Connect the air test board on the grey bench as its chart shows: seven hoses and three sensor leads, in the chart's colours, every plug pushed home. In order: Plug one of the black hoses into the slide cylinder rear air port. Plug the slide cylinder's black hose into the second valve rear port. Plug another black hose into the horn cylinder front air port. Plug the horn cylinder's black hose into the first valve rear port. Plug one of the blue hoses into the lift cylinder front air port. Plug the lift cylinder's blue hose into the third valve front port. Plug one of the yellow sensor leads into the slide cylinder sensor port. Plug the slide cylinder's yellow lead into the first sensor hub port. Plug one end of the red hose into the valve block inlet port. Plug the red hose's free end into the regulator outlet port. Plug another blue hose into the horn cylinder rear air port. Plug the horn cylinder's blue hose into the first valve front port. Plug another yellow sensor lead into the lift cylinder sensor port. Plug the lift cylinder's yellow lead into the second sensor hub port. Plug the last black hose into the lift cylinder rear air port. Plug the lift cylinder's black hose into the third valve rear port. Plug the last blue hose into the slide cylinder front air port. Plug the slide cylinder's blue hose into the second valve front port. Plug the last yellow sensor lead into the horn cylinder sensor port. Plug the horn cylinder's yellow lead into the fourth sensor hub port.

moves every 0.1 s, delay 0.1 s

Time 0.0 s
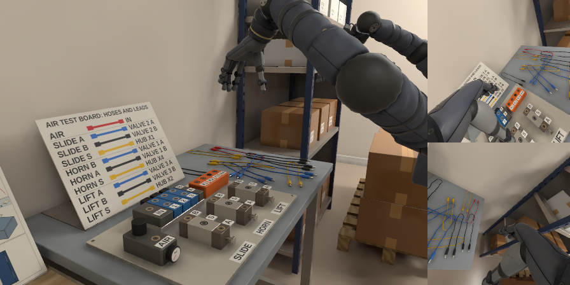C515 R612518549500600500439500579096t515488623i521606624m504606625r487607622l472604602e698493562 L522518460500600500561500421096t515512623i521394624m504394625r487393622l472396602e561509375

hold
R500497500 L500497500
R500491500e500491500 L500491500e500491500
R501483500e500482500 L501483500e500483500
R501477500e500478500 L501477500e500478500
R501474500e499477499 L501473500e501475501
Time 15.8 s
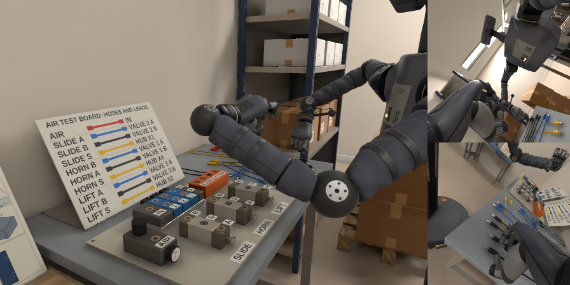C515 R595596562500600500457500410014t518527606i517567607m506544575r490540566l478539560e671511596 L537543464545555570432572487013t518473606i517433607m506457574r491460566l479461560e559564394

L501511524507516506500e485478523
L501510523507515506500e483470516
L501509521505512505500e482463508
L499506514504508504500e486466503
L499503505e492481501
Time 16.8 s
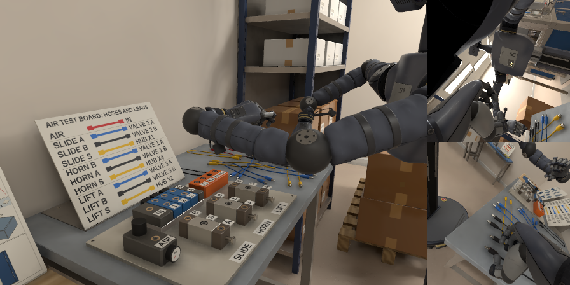C515 R595596562500600500457500410014t518527606i517567607m506544575r490540566l478539560e671511596 L538549476559552562425564517013t518473606i517433607m506457574r491460566l479461560e549546405

R502516502500501501500
R503514503
R504511504500501500500 L500500500
R503508506
R502506504i500501501
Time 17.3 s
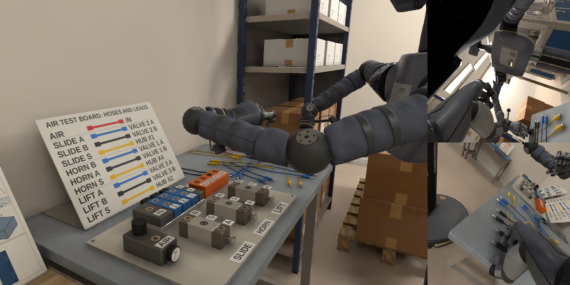C515 R596603563500600500455500411014t518527606i517567607m506544575r490540566l478539560e669512596 L538549476559552562425564517013t518473606i517433607m506457574r491460566l479461560e549546405

hold
Rt499499501
hold
hold
hold
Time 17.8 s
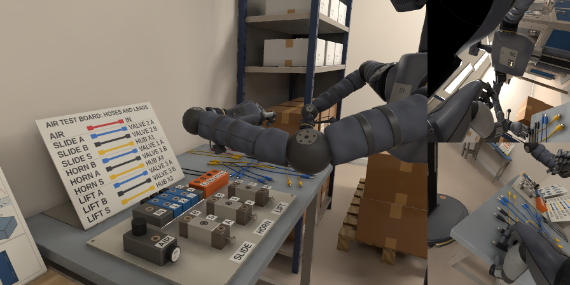C515 R597604564500600500455500411014t517527606i518567607m506544575r490540566l478539560e669512596 L538550476559552562425564517013t518473606i517433607m506457574r491460566l479461560e549546405

Rt500504500i500496501
hold
Rt500504500i500496501
Rt500503500i500496500
Ri500496500
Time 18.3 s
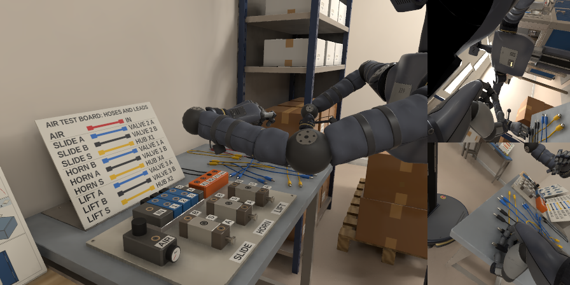C515 R596604564500600500455500411008t517530606i518564607m507544575r490540566l478539560e669512596 L538550476559552562425564517013t518473606i517433607m506457574r491460566l479461560e549546405

Rt500502500i500496501
Rt500502500i500496501
Rt500503500i500496501
Rt500503500i500496500
Rt501500500i500500501
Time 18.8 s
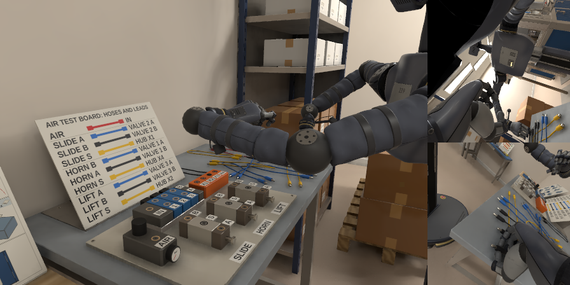C515 R596604564500600500455500411002t517534606i518559608m507544575r490540566l478539560e669512596 L538549476559552562425564517013t518473606i517433607m506457574r491460566l479461560e549546405

Rt501506496i501493496m500500498r500500498l501500499
Rt502514492i503486492m500500497r500500497l501500497
Rt502519488i504482488m500500497r500500497
Rm500500497r500500497l501500497
R501493501499499501500t502518490i504482489m500500497r500500497l501500498
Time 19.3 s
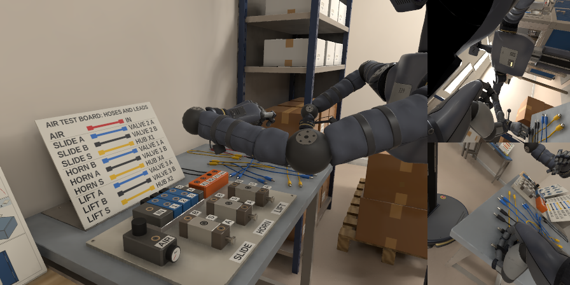C515 R596604564500600500455500411000t518537604i519557606m507544572r490540563l479539557e669512596 L538550476559552562425564517013t518473606i517433607m506457574r491460566l479461560e549546405

R501479501497497503500m500500497r500500497l501500498
R498466499495496505500m500500497r500500497l500500498
R494460495493495506500m500500497l500500498
R486461488493494507500i504482487m500500497r500501497l500500498
R476467481494495506500
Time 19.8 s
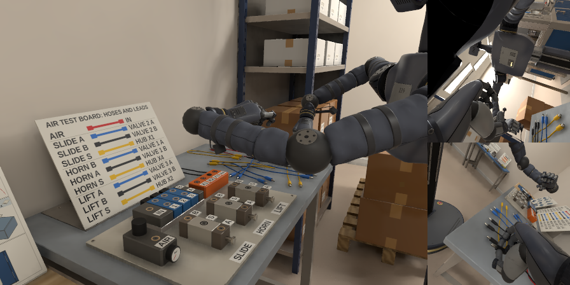C515 R594589562492599491461489408000t517537605i519557607m507544567r490540559l479540554e674509595 L538549476559552562425564517013t518473606i517433607m506457574r491460566l479461560e549546405

R468472476494495505500m500500497l500501498
R465476472494495505500
R464478471494496505500m500501498r500501499
R464478471494496505500
R464477471494496505500
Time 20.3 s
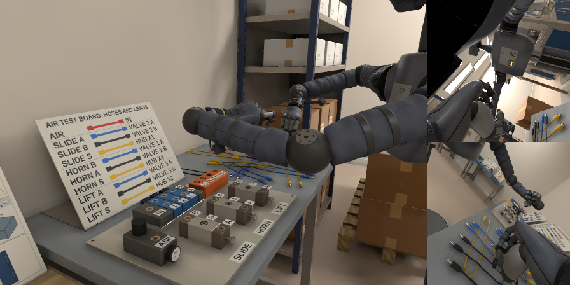C515 R576574548483596479472475407000t517537605i519557607m507544563r490541557l478541552e664516598 L538550477559552562425564517013t518473606i517433607m506457574r491460566l479461560e549546405

R464478471495496505500i504481487r499501499l500501499
R463478471495496506500
R464478471494496506500
R466478471492495507500e460513495
R468478472491493509500
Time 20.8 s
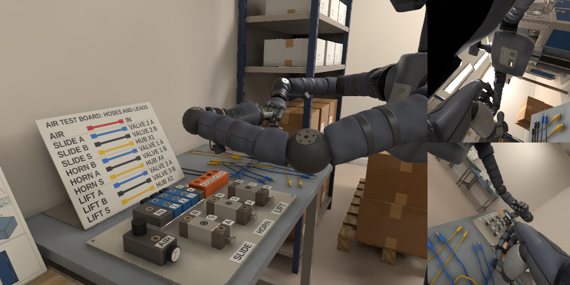C515 R555562531476591467483463409000t517537605i519557607m507545563r490542556l478542551e643528599 L538550477559552562425564517013t518473606i517433607m506457574r491460566l479461560e549546405

R474481476490492510500
R482486481489491511500
R491491487488491511500
R498495492488492511500
R503498495488492511500 L502500506
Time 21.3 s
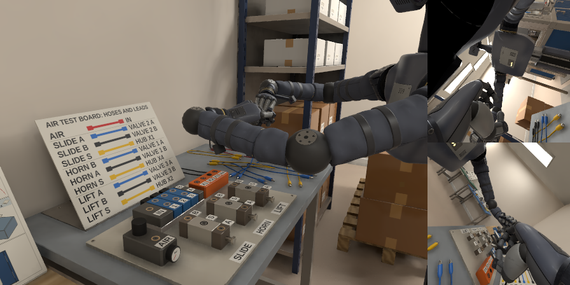C515 R544553520467577445506444418000t517537605i519557607m507545563r490542556l478542551e628535595 L538550477559552562425564517013t518473606i517433607m506457574r491460566l479461560e549546405

R505500496488491511500e500524493 L504500517
R505500497488491511500e498530490 L506500528
R506500497488490511500e497533487 L508500536
R506500497489490511500e495534484 L509500540
R506501497489491510500e494535481 L509500541
